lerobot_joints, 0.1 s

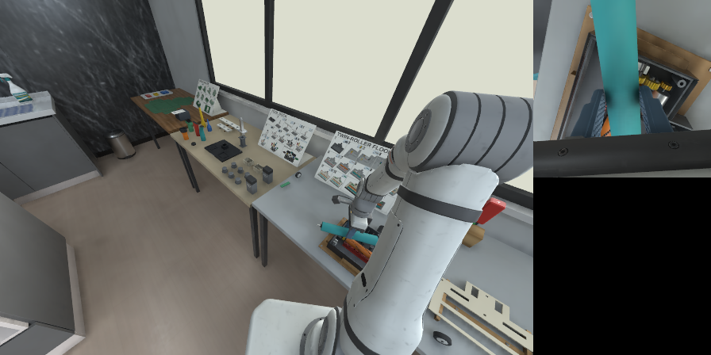R joints 18 20 128 0 33 -96, 434 -118 108, -3 1 -100, 98 -20 -3, 37. Torso joints 496. Base. Camera 7 160 735, 74 9 -66, 12 -99 0
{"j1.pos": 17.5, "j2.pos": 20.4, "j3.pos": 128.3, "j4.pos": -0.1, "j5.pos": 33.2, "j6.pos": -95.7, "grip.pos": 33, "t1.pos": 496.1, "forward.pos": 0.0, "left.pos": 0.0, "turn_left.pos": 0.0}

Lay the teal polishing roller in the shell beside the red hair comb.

{"j1.pos": 21.7, "j2.pos": 18.4, "j3.pos": 131.2, "j4.pos": -0.5, "j5.pos": 33.3, "j6.pos": -90.0, "grip.pos": 29, "t1.pos": 496.1, "forward.pos": -0.3, "left.pos": 0.0, "turn_left.pos": 0.0}
